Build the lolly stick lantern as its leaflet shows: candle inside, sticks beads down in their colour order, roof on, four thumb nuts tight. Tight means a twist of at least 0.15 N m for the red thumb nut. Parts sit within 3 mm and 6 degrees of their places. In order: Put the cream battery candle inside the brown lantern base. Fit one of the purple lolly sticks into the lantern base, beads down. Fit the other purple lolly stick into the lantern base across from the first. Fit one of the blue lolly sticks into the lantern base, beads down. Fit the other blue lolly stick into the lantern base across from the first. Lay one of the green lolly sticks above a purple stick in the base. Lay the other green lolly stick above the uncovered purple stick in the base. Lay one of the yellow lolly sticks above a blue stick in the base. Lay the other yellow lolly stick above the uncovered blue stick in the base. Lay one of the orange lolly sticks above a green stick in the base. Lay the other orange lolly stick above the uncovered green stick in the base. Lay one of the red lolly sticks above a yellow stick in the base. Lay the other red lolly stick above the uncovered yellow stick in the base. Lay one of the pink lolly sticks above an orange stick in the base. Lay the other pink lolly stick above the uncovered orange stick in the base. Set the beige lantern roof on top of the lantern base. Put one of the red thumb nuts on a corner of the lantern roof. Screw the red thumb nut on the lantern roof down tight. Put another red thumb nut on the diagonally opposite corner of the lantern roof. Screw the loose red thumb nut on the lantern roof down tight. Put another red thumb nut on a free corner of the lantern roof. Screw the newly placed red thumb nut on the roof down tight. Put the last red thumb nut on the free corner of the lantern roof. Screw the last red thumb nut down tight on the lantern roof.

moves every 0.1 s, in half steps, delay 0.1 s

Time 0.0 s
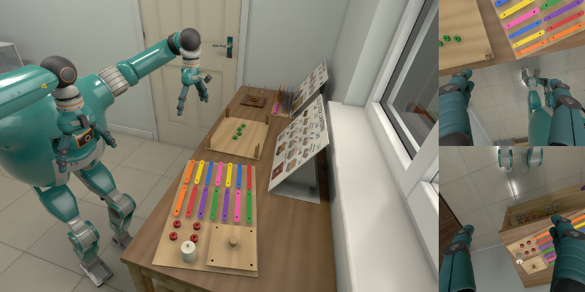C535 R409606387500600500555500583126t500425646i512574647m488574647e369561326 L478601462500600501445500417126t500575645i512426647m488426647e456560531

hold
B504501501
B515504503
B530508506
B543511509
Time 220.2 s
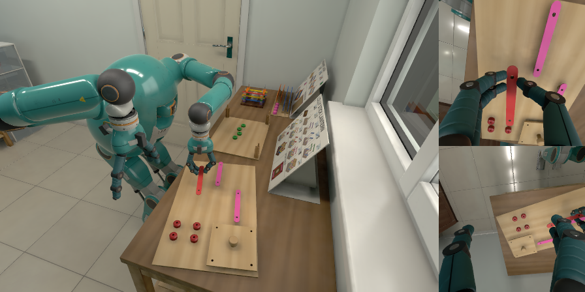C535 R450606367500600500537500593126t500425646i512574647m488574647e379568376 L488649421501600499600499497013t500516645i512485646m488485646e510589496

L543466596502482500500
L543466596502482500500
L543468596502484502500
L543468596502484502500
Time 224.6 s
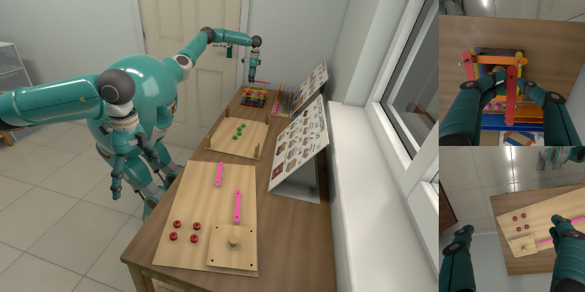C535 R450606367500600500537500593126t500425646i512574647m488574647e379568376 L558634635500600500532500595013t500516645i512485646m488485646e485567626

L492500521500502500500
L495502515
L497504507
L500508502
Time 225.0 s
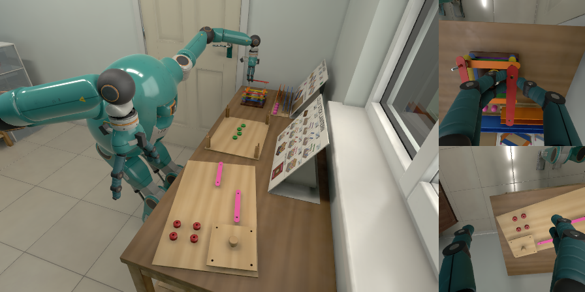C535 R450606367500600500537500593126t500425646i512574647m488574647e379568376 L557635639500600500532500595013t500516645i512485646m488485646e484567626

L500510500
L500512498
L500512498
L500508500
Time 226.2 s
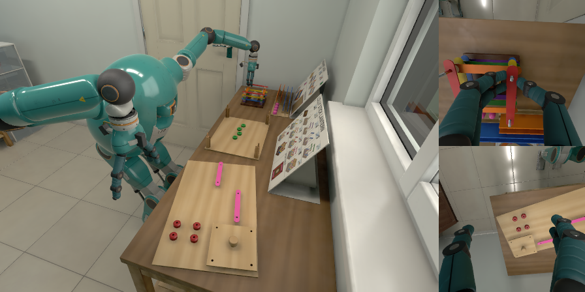C535 R450606367500600500537500593126t500425646i512574647m488574647e379568376 L557643639500600500532500595013t500516645i512485646m488485646e485568626

L500514500t500501500i500499500m500499500
L502506500t500502500i500498500m500498500
Lt500503500i500497500m500497500
Li500498500
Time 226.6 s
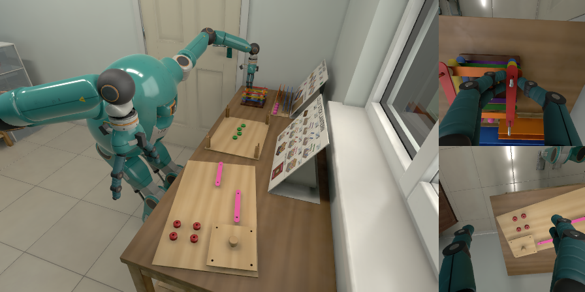C535 R450606367500600500537500593126t500425646i512574647m488574647e379568376 L557646639500600500532500595017t500517645i512484647m488483646e486568625

Lt500501500i500498500
Li500498500
Li500498500
L500498500i500498500
L498480500
L498458498t500501500
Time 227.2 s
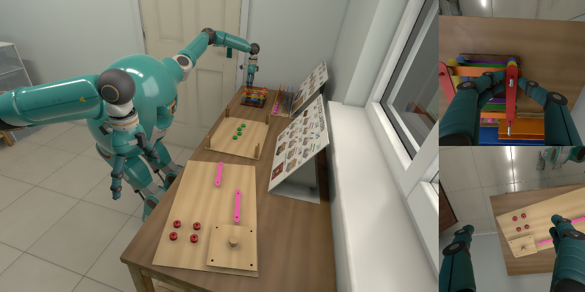C535 R450606367500600500537500593126t500425646i512574647m488574647e379568376 L557646639500600500532500595020t500519645i512481646m488481647e486568625

L497434485500502500500
L492424466500506500500m500499500
L486444436500512500500t500501500e470490507
L480474411500518500500
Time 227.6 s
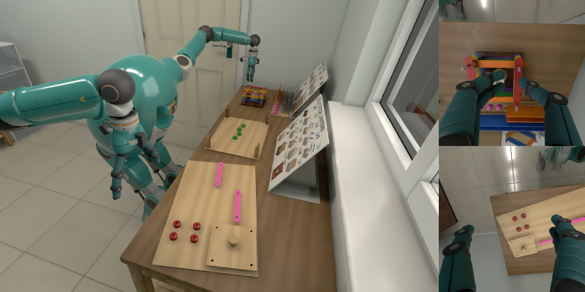C535 R450606367500600500537500593126t500425646i512574647m488574647e379568376 L556631634501600500535500594022t500520645i512481646m488481647e482566626

L479490398500520502500
L475498395500522502500
L475500395500522500500
L475500395498520500500
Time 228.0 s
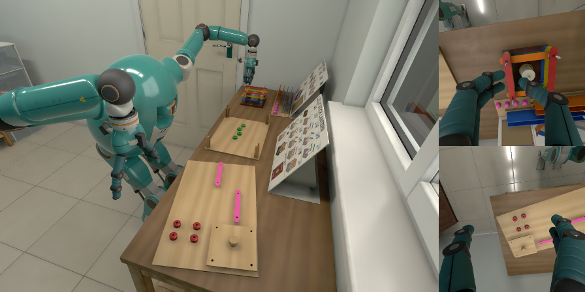C535 R450606367500600500537500593126t500425646i512574647m488574647e379568376 L551630611500600501550499587023t500520645i512481646m488481647e478564627

L477500396498520502500e515510499
L478500394498522502500
L477500396500522500500
L475500395500520500500
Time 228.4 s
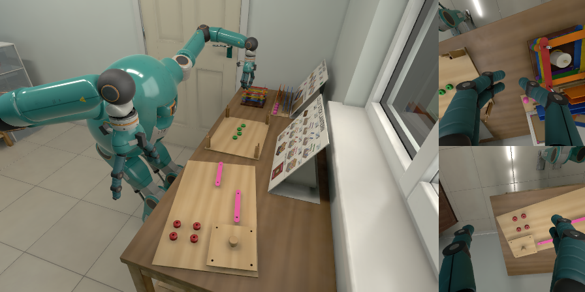C535 R450606367500600500537500593126t500425646i512574647m488574647e379568376 L546629588500600500563499578023t500520645i512481646m488481647e480565626

L473500395498520502500
L473500395498522502500
L475500395500522502500
L475500395500520500500
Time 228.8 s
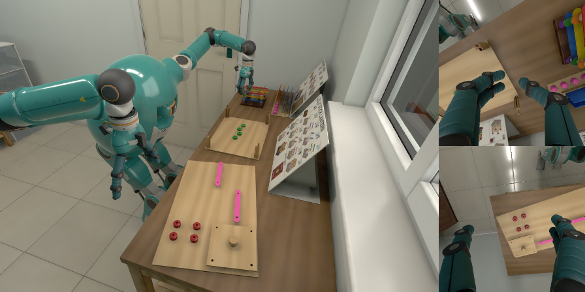C535 R450606367500600500537500593126t500425646i512574647m488574647e379568376 L540629568500600500573500568023t500520645i512481646m488481647e490568623

L473500395498520500500
L473500395498522502500e578524446
L473500397500522502500
L473500395500520500500
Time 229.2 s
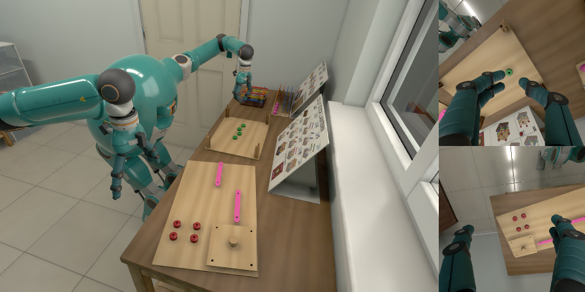C535 R450606367500600500537500593126t500425646i512574647m488574647e379568376 L534629541500600500585500553023t500520645i512481646m488481647e507574614

L473500397500520500500
L473500397500522500500
L471500395498522500500e557510403
L471500395498520500500e550508398
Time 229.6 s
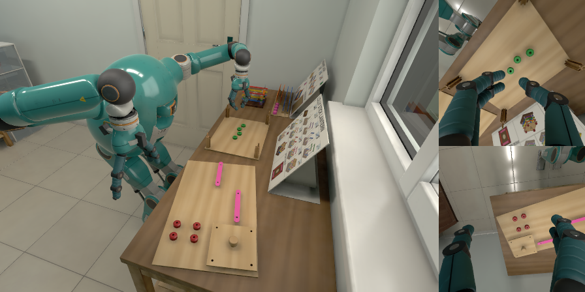C535 R450606367500600500537500593126t500425646i512574647m488574647e379568376 L528629519500600501592500539023t500520645i512481646m488481647e523580595

L471498397500520500500e543510394
L471500397500520500500
L469502396500520500500
L471500397498522500500
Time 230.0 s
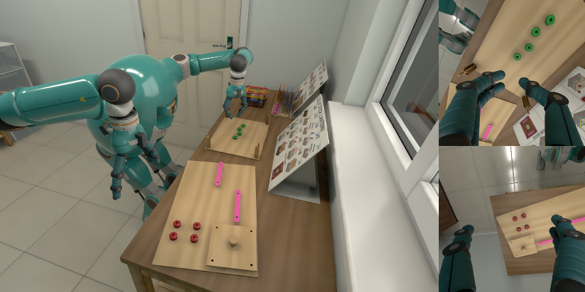C535 R450606367500600500537500593126t500425646i512574647m488574647e379568376 L521629495500600501597500524023t500520645i512481646m488481647e533581571

L471500397498522500500
L469500396498520500500
L469506398498520500500
L470516403500520500500
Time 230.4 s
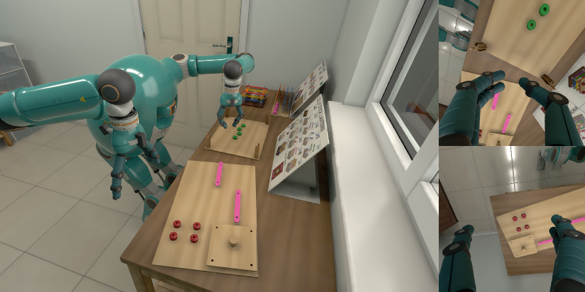C535 R450606367500600500537500593126t500425646i512574647m488574647e379568376 L515629472500600500600500509023t500520645i512481646m488481647e534583546

L474542414500518500500
L477568426498516500500
L481584437498514500500
L484584444498512500500
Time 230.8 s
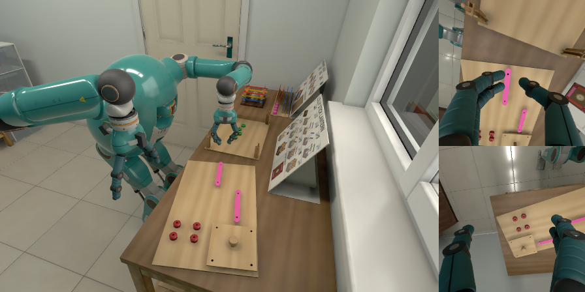C535 R450606367500600500537500593126t500425646i512574647m488574647e379568376 L509640454500600501600500495023t500520645i512481646m488481647e530587527

L488568457498508500500
L491544472498504500500
L494522487498502500500
L499508496
